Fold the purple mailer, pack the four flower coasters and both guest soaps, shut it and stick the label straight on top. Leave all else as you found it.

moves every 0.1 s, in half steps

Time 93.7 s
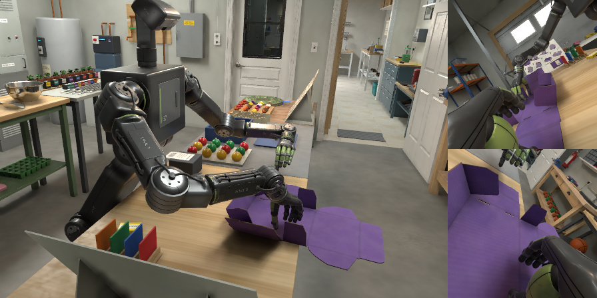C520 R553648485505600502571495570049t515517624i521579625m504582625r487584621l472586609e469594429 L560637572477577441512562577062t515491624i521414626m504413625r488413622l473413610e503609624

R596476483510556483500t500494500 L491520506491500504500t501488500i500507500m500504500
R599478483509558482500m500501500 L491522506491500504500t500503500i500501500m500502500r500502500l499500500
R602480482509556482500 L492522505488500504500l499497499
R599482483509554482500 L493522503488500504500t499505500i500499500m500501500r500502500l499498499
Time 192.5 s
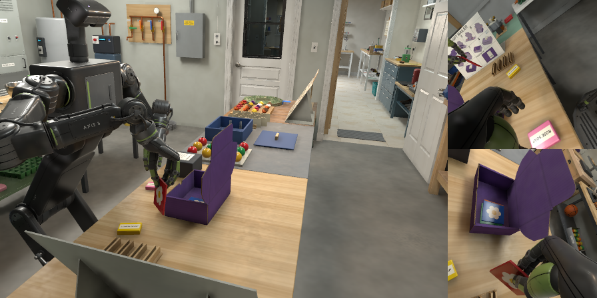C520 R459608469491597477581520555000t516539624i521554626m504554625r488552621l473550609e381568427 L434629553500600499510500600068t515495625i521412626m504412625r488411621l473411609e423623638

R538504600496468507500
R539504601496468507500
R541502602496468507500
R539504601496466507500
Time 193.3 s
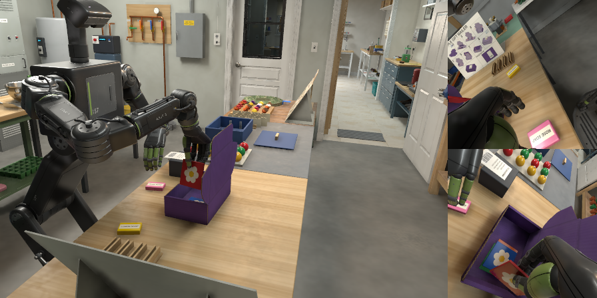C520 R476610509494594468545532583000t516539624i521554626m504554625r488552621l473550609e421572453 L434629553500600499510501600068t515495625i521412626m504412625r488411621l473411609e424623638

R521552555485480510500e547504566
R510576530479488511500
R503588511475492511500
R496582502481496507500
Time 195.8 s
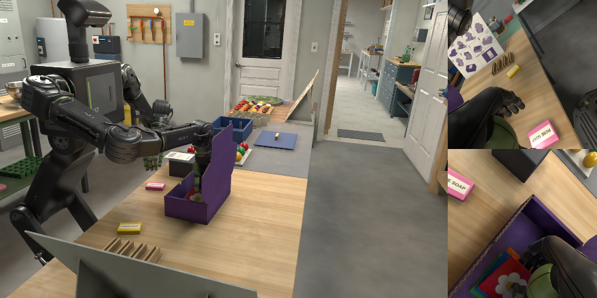C520 R482642523489585448528553580025t515527625i521567625m504567625r488567622l473569609e431582474 L434629554500600499510501600068t515495625i521412626m504412625r488411621l473411609e423623638

R509512531
R509486531
R507460527
R501430514e513462501
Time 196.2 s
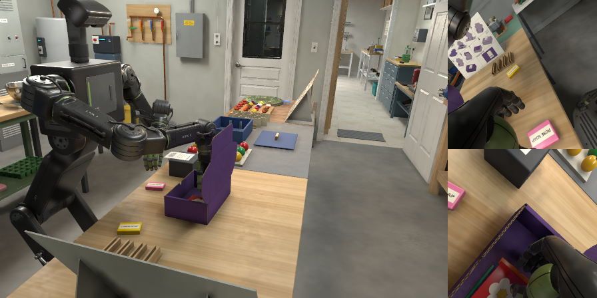C520 R484640530489585448528553580025t515527625i521567625m504567625r488567622l473569609e434582480 L434629554500600499510501600068t515495625i521412626m504412625r488411621l473411609e423623638

R493412500503498499500t500498500i500502500m500502500r500502500l500502500
R476424478507496500500
R458450461512494500500t500495500i500505500m500505500r500505500l500505500
R439478442516490500500
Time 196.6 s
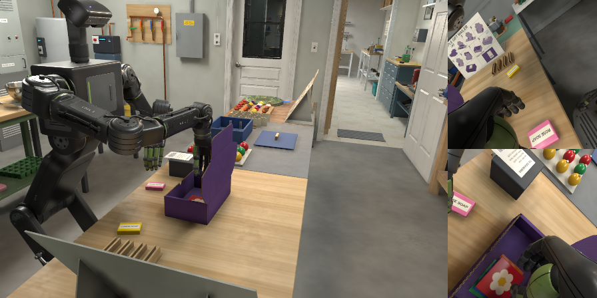C520 R480626526491587452526549583030t515524625i521569625m504569625r487570622l473571609e432576471 L434629554500600499510501600068t515495625i521412626m504412625r488411621l473411609e423623638

R425496431521486501500t500495500i500505500m500505500r500505500l500505500
R419504425522486502500t500496500i500504500m500505500r500504500l500505500
R419506425523486500500t500495500i500504500m500505500r500505500l500505500
R419508425523486500500t500495500i500505500m500505500r500505500l500505500
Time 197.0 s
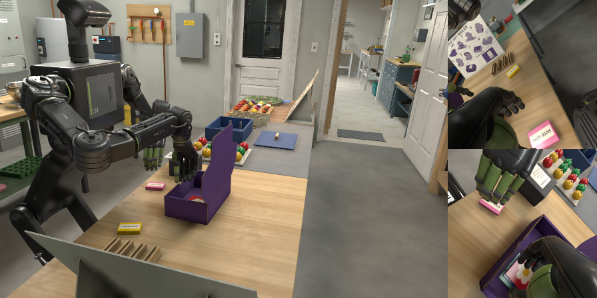C520 R464626512496594466517534593041t515519625i521575625m504575625r487575622l473578610e415580449 L434629553500600499510501600068t515495625i521412626m504412625r488411621l473411609e423623638

R419508425522484502500t500495500i500504500m500504500r500505500l500504500e395502418
R421506426521484501500t501494500i500506500m500505500r500505500l500505500
R420506428521486501500m500504500r500504500l500504500
R420508428522486502500t500494500i500506500m500506500r500506500l500504500
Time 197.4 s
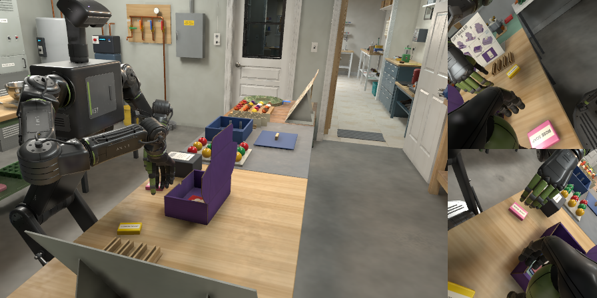C520 R446628496500598482506518598054t515513625i521581625m504581625r487582622l473584610e391580434 L434629553500600499510501600068t515495625i521412626m504412625r488411621l473411609e423623638

R421508426523486500500l500504500
R422508427523486500500t500494500i500506500m500506500r500506500l500504500
R428506433521486501500
R455504459512490500500l500503499
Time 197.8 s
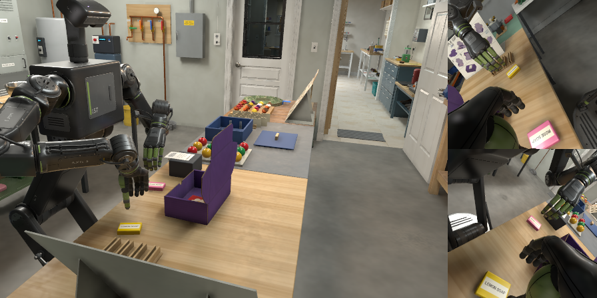C520 R430630481501600499495501600066t515507625i521588625m504587625r487588622l472589609e367574426 L434629553500600499510501600068t515495625i521412626m504412625r488411621l473411609e423623638

R485500486
Rt500499500
R502498504499500502500
L499504502
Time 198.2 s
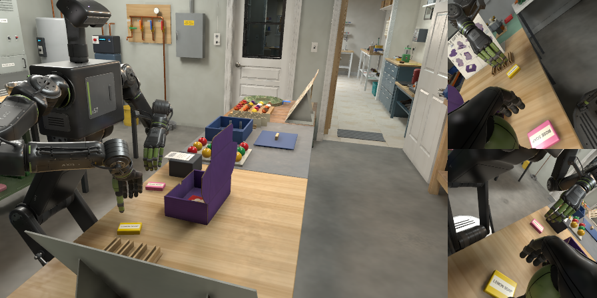C520 R428630479501600500493500600068t515505625i521588625m504588625r487589622l473589609e365573426 L434629553500600499510501600068t515495625i521412626m504412625r488411621l473411609e423623638

L501532498
L502562497
L502572497e457508516
L502564497e462508512
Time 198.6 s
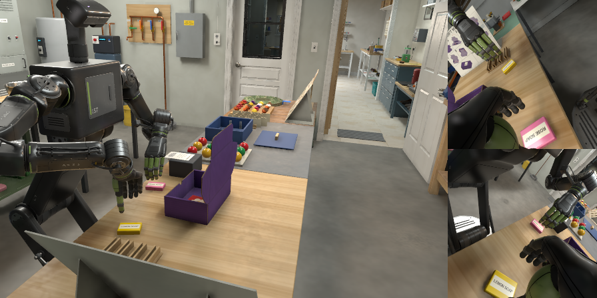C520 R428630479501600500493500600068t515505625i521588625m504588625r487589622l473589609e365573426 L435640552500600500510500600068t515495625i521412626m504412625r488411621l473411609e417624641

L501556498e470504510
L499548502e477502512
L499528502
L499508502
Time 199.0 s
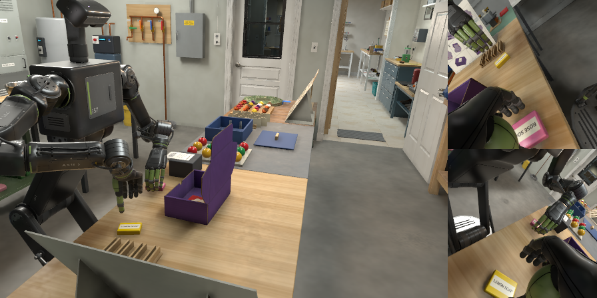C520 R428630479501600500493500600068t515505625i521588625m504588625r487589622l473589609e365573426 L435650552500600500510500600068t515495625i521412626m504412625r488411621l473411609e413625642

hold
Lt500496500i500503500m500505500r500505500l499503500
Ll499503500
Lt500496500m500505500r500505500l499502500
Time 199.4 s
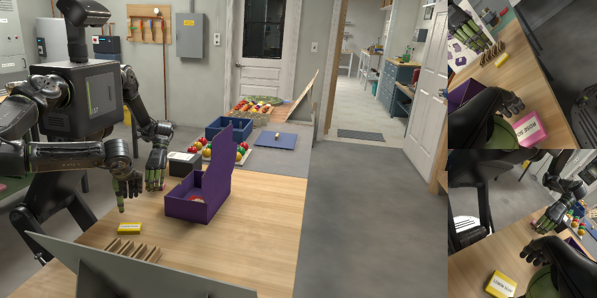C520 R428630479501600500493500600068t515505625i521588625m504588625r487589622l473589609e365573426 L435651552500600500510500600063t515492625i521414626m504415625r488414621l473416611e413625642

Lt500496500i500503500m500505500r500505500l499498499
Li500503500m500505500r500505500l499497498
Lt500496500i500503500m500505500r500505500l499496498
Lt500496500i500504500m500505500r500505500l499492498
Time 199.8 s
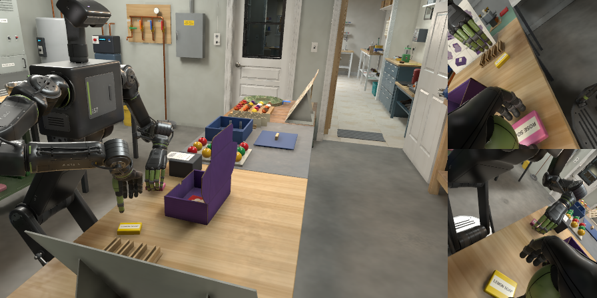C520 R428630479501600500493500600068t515505625i521588625m504588625r487589622l473589609e365573426 L435651552500600500510500600055t515489625i521416626m504420626r488420621l473418611e413625642

Lt500496500i500504500m500505500r500505500
Lt500496500i500504500m500505500r500505500
Lt500496500i500505500m500505500r500505500
Lt500501500i500505500m500501500r500505500
